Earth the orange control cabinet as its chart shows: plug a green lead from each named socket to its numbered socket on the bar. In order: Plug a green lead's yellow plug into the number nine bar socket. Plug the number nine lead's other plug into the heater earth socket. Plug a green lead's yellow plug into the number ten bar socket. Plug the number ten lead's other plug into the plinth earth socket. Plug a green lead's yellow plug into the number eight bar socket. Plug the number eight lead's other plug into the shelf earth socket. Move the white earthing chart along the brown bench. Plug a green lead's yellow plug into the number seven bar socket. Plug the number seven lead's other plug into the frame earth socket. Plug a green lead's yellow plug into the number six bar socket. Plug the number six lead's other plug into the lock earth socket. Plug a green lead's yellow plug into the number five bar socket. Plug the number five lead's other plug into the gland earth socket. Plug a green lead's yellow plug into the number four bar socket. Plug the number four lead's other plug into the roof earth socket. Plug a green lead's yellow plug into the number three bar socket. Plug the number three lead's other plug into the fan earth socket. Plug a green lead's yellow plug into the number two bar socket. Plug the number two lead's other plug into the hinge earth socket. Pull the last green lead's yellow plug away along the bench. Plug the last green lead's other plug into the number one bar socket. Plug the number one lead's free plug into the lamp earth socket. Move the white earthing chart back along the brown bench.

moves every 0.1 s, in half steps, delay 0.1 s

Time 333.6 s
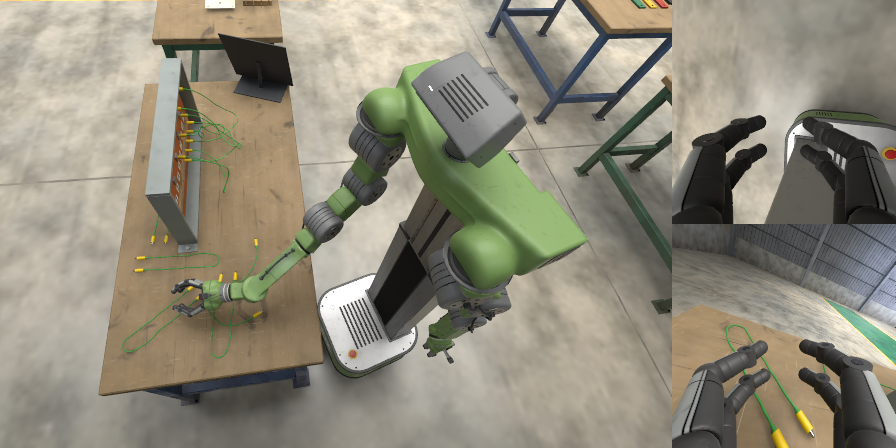C561 R394797348403523506497463593034t518475646i518525646m482525646r482475647e508743385 L635890321529596500411527463040t518528647i518472647m482472647r482528647e610753321

R553504617488566508500
R564504611485566509500
R572504608485566509500
R582506601485566509500
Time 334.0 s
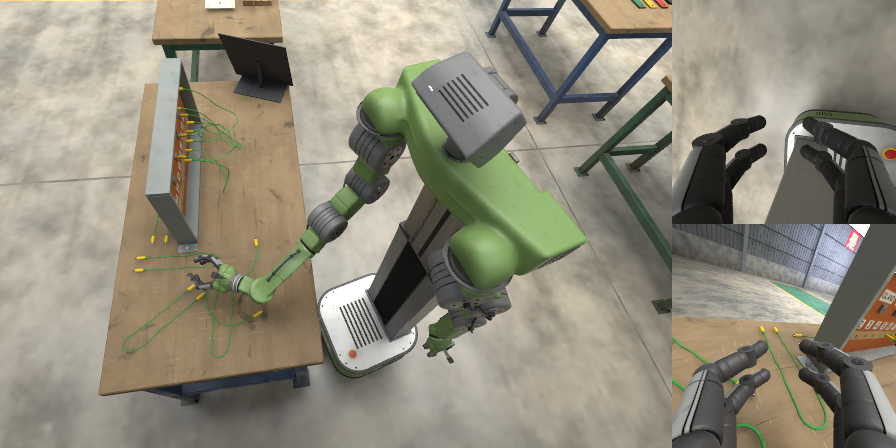C561 R407798374414521547541474587034t518475646i518525646m482525646r482475647e511744386 L635890321529596500411527463040t518528647i518472647m482472647r482528647e610753321

R588508591485566511500
R597512579485566511500
R599512569483564510500e503504499
R596512555483562510500e502504501
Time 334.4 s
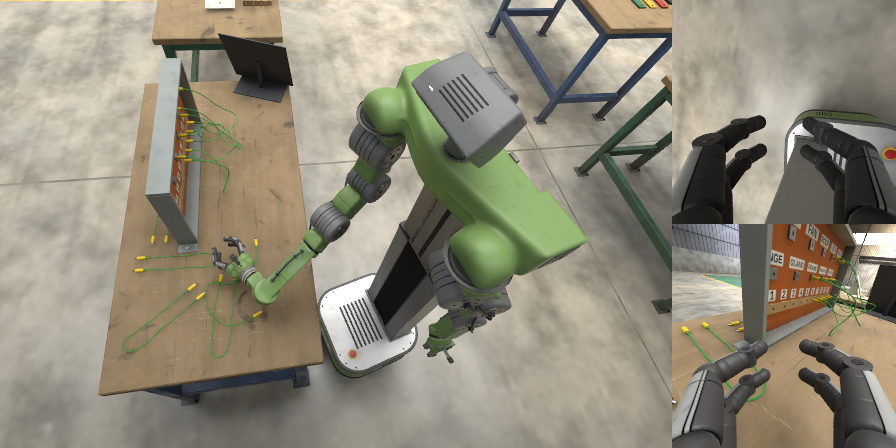C561 R426800393441523578577487562034t518475646i518525646m482525646r482475647e513745387 L635890321529596500411527463040t518528647i518472647m482472647r482528647e610753321

R589512541483556510500e496500498
R572512525485544509500e495496496
R550508516489532506500
R527504509495520502500
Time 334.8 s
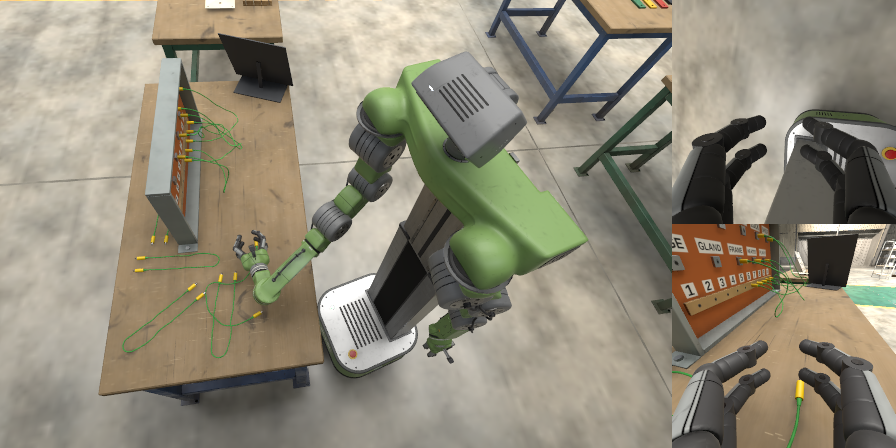C561 R444803400469530590594499533034t518475646i518525646m482525646r482475647e513744387 L635890321529596500411527463040t518528647i518472647m482472647r482528647e610753321

hold
R502500501
hold
R500502500t500502500i500498500m500498500r500503500
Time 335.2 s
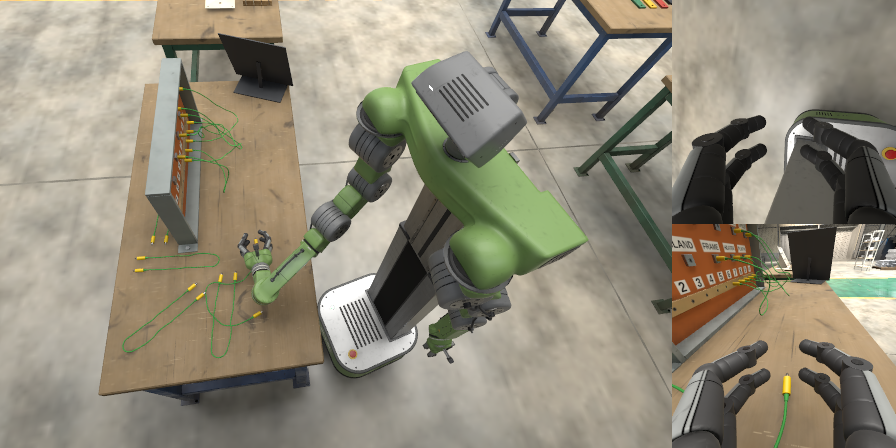C561 R446803401474531591596500527034t518475646i518525646m482525646r482475647e512744386 L635890321529596500411527463040t518528647i518472647m482472647r482528647e610753321

R502512501500496500500t500505500i500495500m500495500r500505500
R502524501500494500500
R502536501500494500500t500501500i500499500m500499500r500501500
R502540501500494500500t500508498i500489497m500489497r500512497
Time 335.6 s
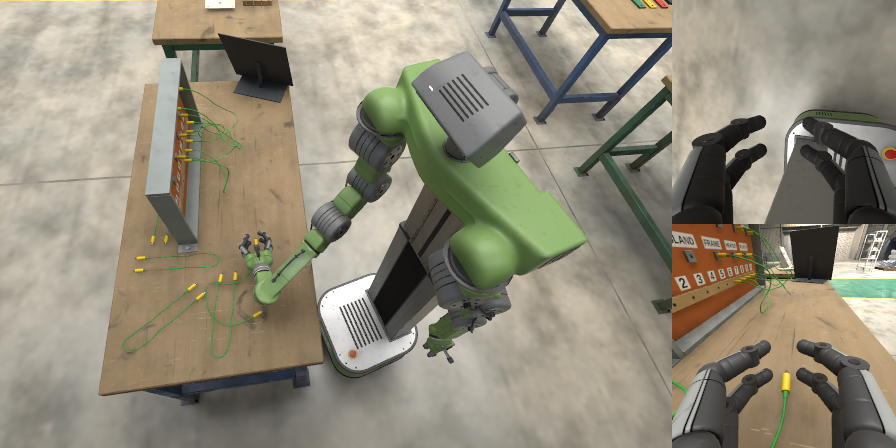C561 R446808401471531591595500530026t518479646i518521646m482521646r482480646e512746386 L635890321529596500411527463040t518528647i518472647m482472647r482528647e610753321

R502540501t500502500i500498500m500498500r500501500
R500532500t500506498i500491497m500491497r500509497
R500524500498498499500t500498501i500503501m500503501r500496501
R502516501
